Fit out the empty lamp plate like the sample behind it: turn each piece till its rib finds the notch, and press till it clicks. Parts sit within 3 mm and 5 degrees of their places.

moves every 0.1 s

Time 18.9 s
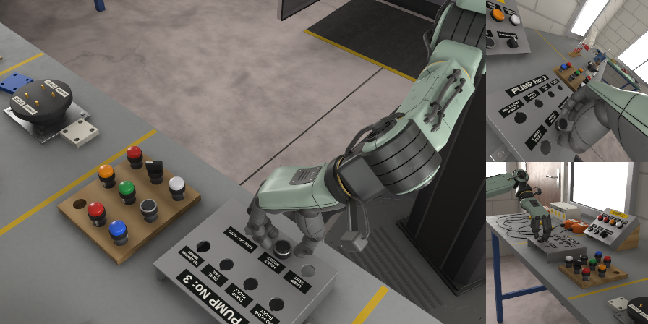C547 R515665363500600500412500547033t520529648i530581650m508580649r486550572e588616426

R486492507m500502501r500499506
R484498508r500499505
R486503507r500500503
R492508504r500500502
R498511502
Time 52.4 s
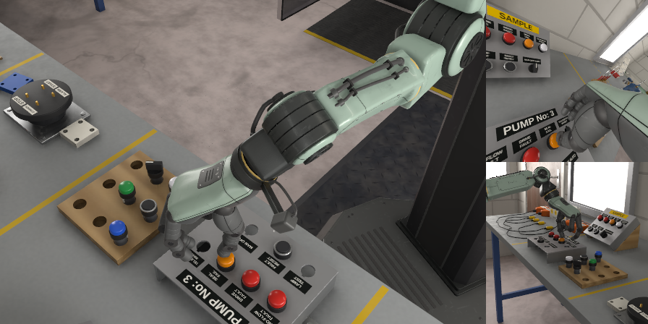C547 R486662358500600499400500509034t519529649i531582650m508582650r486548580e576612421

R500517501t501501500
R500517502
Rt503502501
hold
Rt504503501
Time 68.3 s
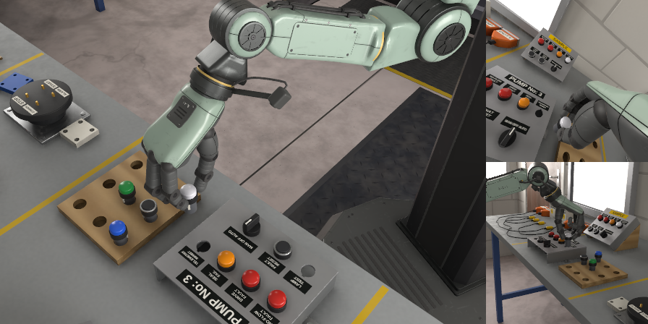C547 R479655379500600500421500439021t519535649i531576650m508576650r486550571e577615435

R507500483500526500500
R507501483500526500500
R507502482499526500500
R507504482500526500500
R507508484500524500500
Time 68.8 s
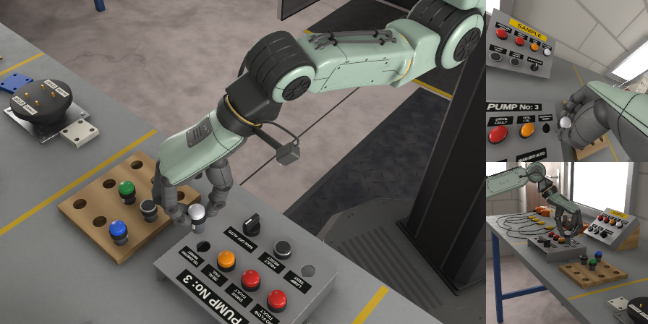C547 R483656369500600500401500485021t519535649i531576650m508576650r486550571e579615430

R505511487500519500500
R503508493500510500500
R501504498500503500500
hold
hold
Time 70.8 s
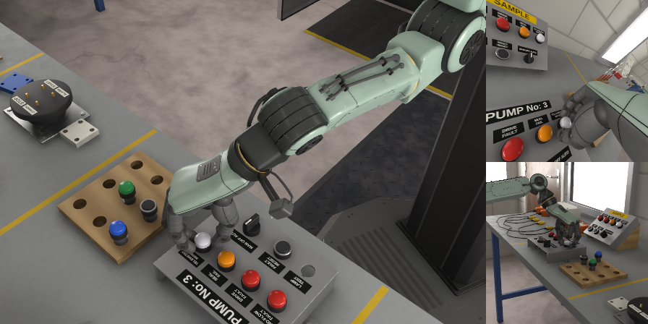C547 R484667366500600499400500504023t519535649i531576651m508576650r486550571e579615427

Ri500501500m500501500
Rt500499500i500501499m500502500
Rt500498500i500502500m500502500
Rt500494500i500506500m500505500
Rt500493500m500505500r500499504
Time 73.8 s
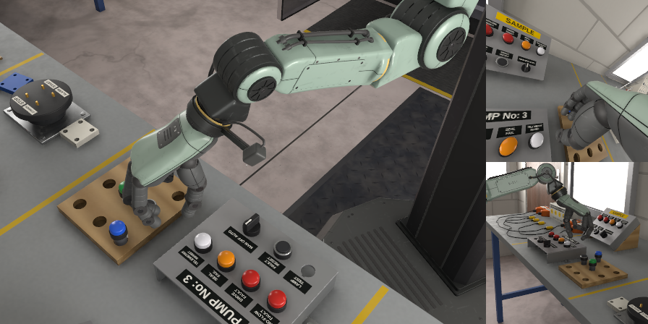C547 R472656372500600500403500475032t521532649i531583650m508582650r487549580e572613428

R482496521499475501500
R482501520500475500500
R482503521500475500500
R483504522500475500500
R486509519500479500500
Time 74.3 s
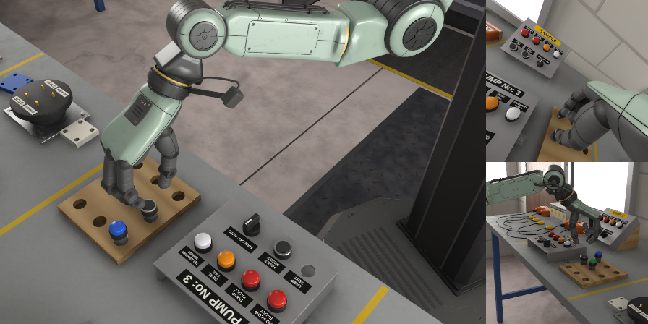C547 R462657383500600500425500434033t519531649i531583650m508582650r487549580e563611433

R490516513500484500500
R494514506500491501500
R498506502
R501501500500500500500
hold
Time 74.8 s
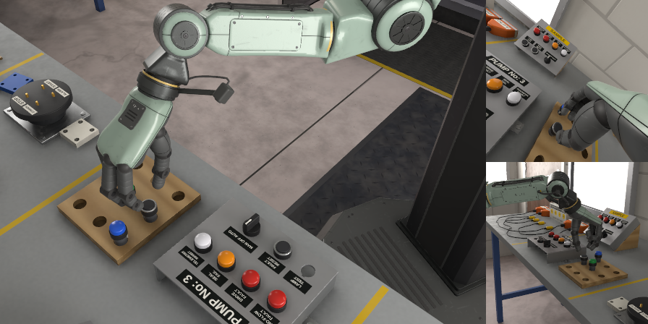C547 R460661386500600500433500425033t519531649i531583650m508582650r487549580e559609435

hold
R499504500
R499510500
R500513500
R501514500
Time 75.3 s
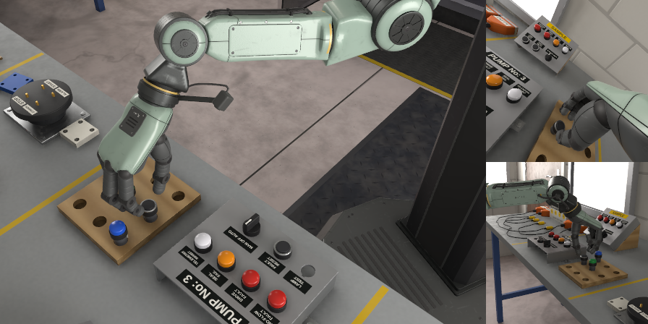C547 R460666386500600500433500426033t519531649i531583650m508582650r487549580e559609435

R500513500
R500511500
R500508500
R500505500
R500502500
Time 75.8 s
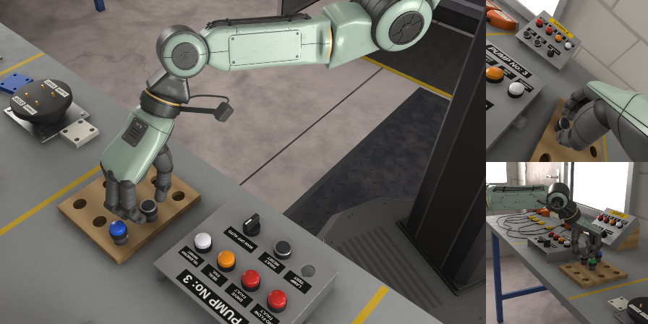C547 R460670386500600500433500426033t519531649i531583650m508582650r487549580e559609435

hold
Rt500503500i500498500m500499500
Rt500506500i500494500m500495500
Rt500507500i500494500m500494500
Rt500506500i500493500m500494500
Rt500501499i500498499m500494499
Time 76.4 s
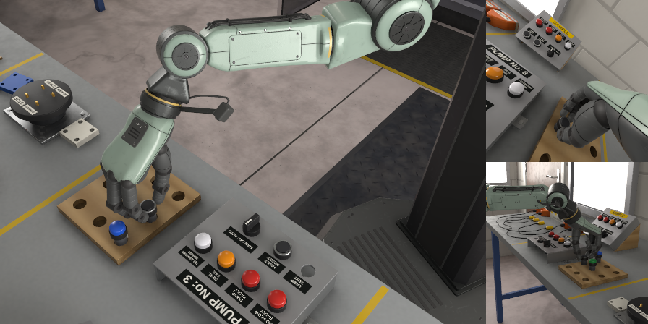C547 R460670386500600500433500426023t519535650i531577651m508577651r487549580e559609435

Rt500505498i499497499m500498499
Rt501508498i499497499r500500497
Rr500500496
Rt501507499
Rm500497499r500500497
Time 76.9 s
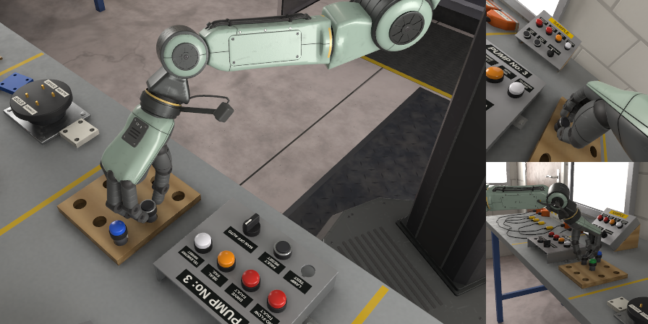C547 R460670386500600500433500426022t520536649i531578650m508577650r487549576e559609435

Rr500500497
Rr500501497
R500491500
R500478500r500501498
R505466498500498500500
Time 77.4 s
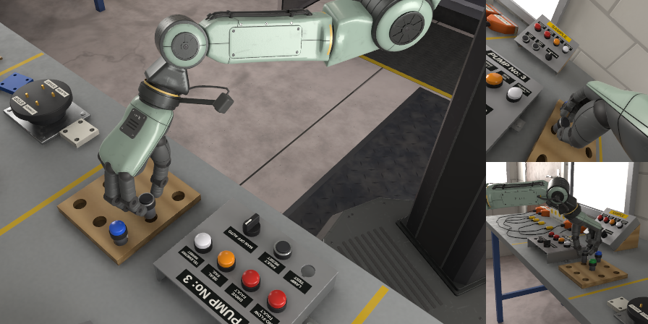C547 R460664386500600500433500425022t519536649i531577650m508577650r487550572e559609435

R512459494501495500500
R524465488501492500500
R536477482500491499500
R544489478500490499500
R547496476500489499500
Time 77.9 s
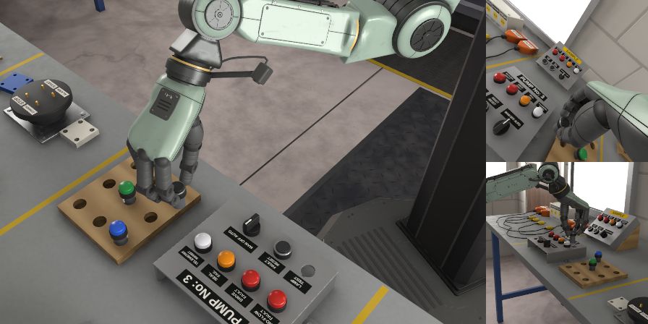C547 R477650377499600500446500416022t519536649i531577650m508577650r487550572e567612434

R548500476500489499500
R547500477500489499500
R547501477500489499500
R546501477500489499500
R547501477500489499500
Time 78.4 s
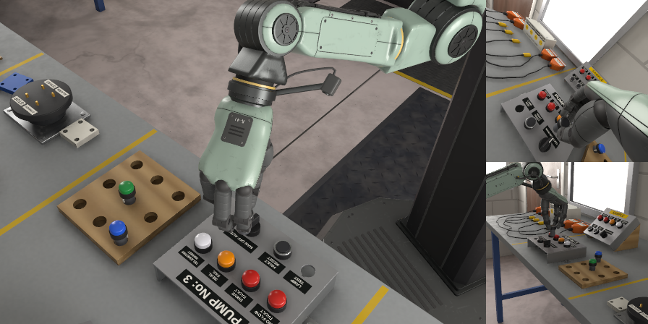C547 R503650365499600501464500407022t519536649i531577650m508577650r487550572e580616435

R547501477499489499500
R545505478499490499500
R542510479500491499500
R530515484500494499500
R516519491499497499500
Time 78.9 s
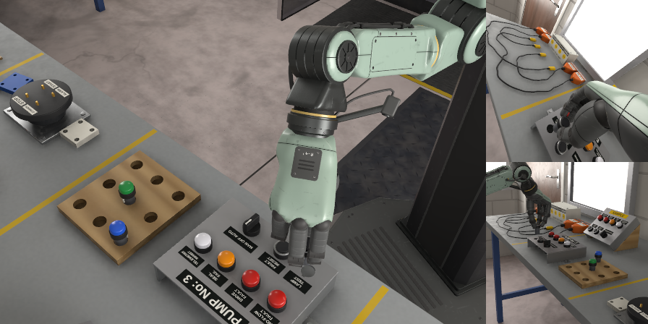C547 R524655355500600501479501402022t520536649i531577650m508577650r487550572e590618438

R506516497
R502508500499499500500
hold
R500500500500500500500
hold
hold
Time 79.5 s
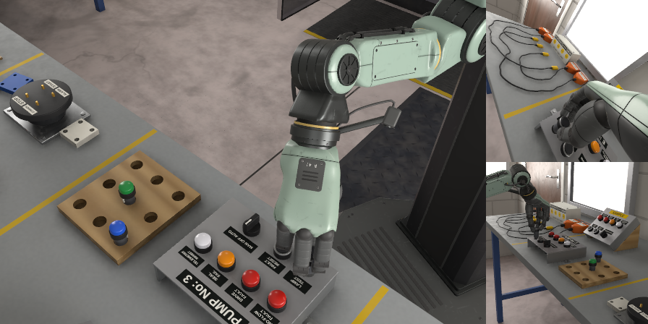C547 R525659355500600500480500402022t520536649i531577650m508577650r487550572e591618439

R500503501499501500500
R500507501498501500500
R500510501
R500512501
R500514500
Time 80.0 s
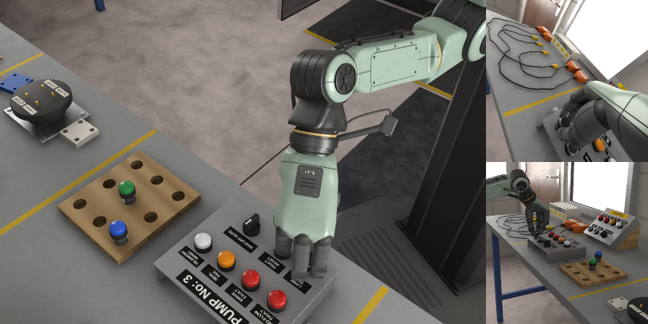C547 R525664355500600498479498402022t520536649i531577650m508577650r487550572e593618440

R500513500
R500510500
R500506501
R500503501
R500501500
hold
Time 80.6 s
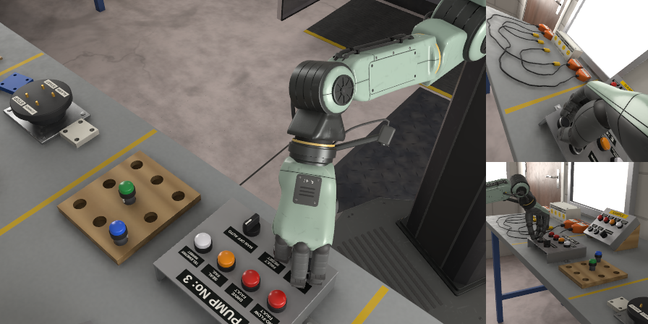C547 R525667355500600498479498402022t520536649i531577650m508577650r487550572e593618440

hold
Rt500503499i500498499m500499499
Rt499500500i500499500m500499500
Rt500499500i500501500m500501500
Rt500499500m500501500
Rt500499500i500502500m500502500
Rt500498500
Rt500494500i500505500m500505500
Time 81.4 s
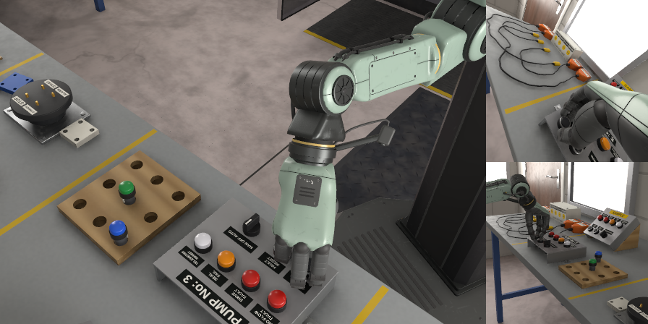C547 R525667355500600498479498402025t519535649i531579651m508579650r487550572e593618440

Rt500492500i500504500r500499504
Ri500502500m500502500r500499506
Rt500495500r500499506
R500496500r500500504
R500489499501500500500
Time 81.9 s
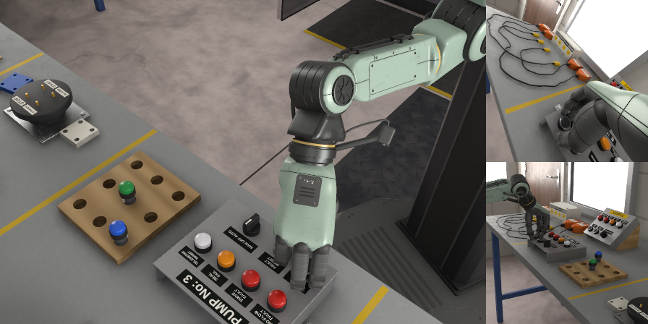C547 R525667355500600498479498402036t519527649i531583651m508582650r487549578e593618440

R498485493502500500500t500502500r500500502
R497489486t500503500
R496495483
R496501483
R497505488
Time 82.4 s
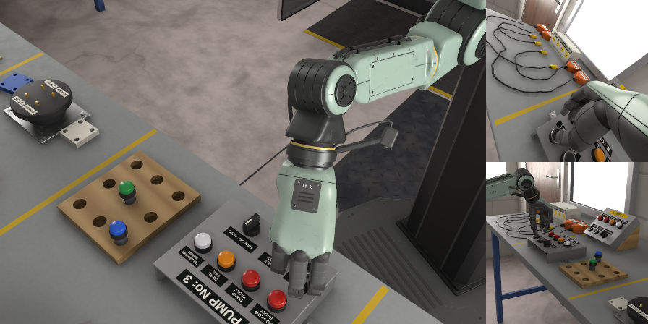C547 R523663348500600500479501402034t519530649i531582651m508582650r487549580e588617436

R499509495
R500512500
R501516500t500503500
R500517500
Rt500504500
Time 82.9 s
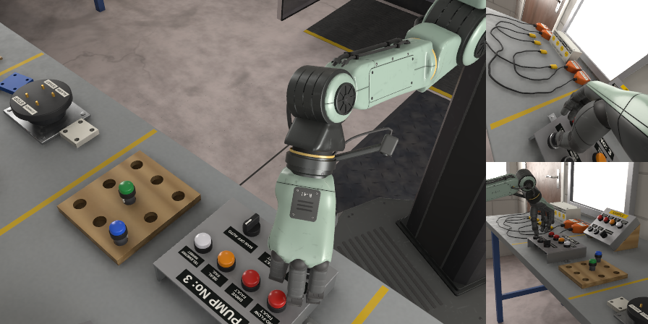C547 R523664347500600501479501402036t520528649i531582651m508582650r487549580e587617434

hold
Rt500505500
hold
R501510501t499506500
R501498500
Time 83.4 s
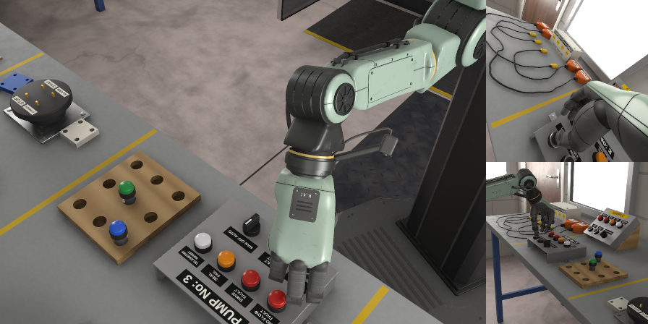C547 R523664347501600502479503402034t519530649i531582651m508582650r487549580e587617434

R501482500497502501500t500501500i500503500m500504500
R502463502498505501500t500493500i500507500m500507500
R507457508499509500500t500487500i500510500m500510500
R512461513499514500500t500486500i500511500m500511500
R515469516500517500500t500487500i500511500m500511500
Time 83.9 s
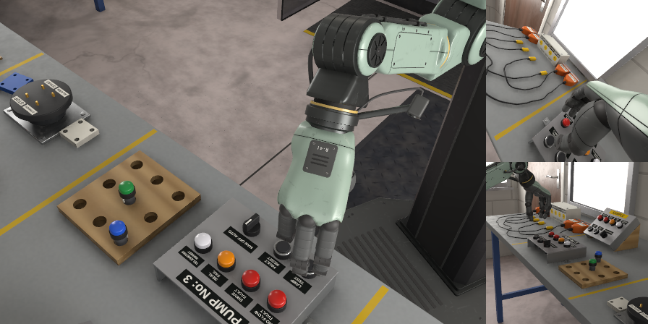C547 R526645351500600500462500407056t519519649i531594651m508594650r487549580e590618437

R516473517500517500500t500488500i500511500m500511500
R518476519500517500500
R520478522501517500500
R519480521501515500500
R516484518500511499500
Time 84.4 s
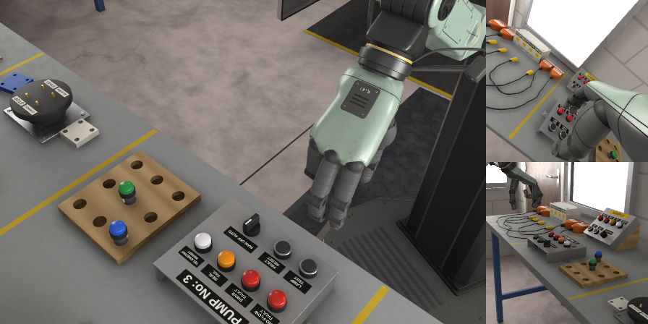C547 R536633362499600499437499423074t519510649i531603651m508603650r487549580e599618445

R510490512500506499500
hold
R501500500501501500500
hold
R500500500
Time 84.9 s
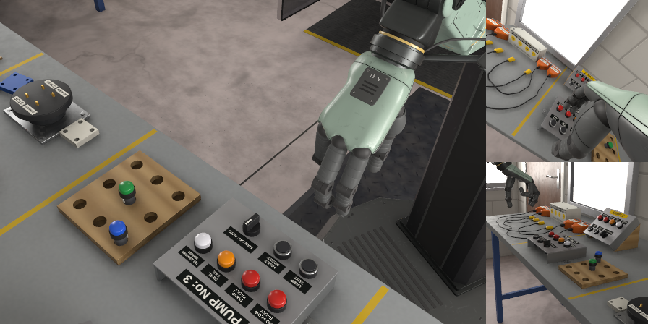C547 R538631364500600500433500425074t519509649i531603651m508603650r487549580e601618447

hold
hold
hold
hold
hold
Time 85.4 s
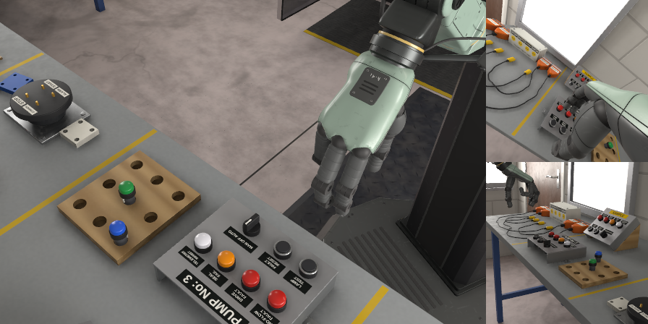C547 R538631364500600500434500425074t519509649i531603651m508603650r487549580e601618447

hold
hold
hold
hold
hold
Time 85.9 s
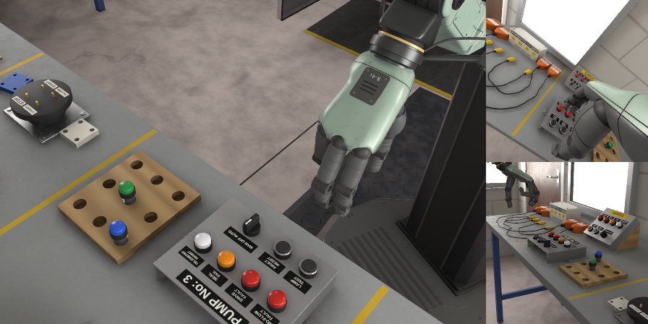C547 R538631364500600500434500425074t519509649i531603651m508603650r487549580e601618447

done
